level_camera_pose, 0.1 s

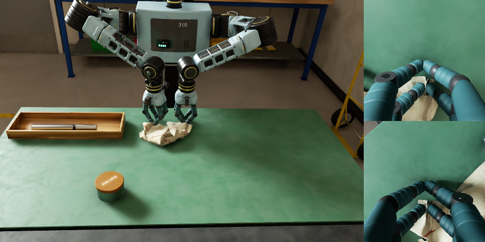R -75 689 1041, 3 100 6, 87 0 -50, 0, tips 18 -5 133, 19 7 134, -19 11 131, -19 -5 131. L 39 688 1050, 0 100 6, 100 0 4, 0, tips 18 4 132, 19 -7 133, -19 -5 132, -19 9 132. Base. Camera 706, 2 56 83, 100 -4 0
R481672510503600506587500450000t500500500i500500500m500500500r500500500 L510672512500600506600500504000t500500500i500500500m500500500r500500500 B500500500

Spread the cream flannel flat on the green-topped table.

R481673510503600506587500450001t500517491i500474485m500480490r500520488 L510673512499600507600500504000t500467475i500546457m500544459r500453459
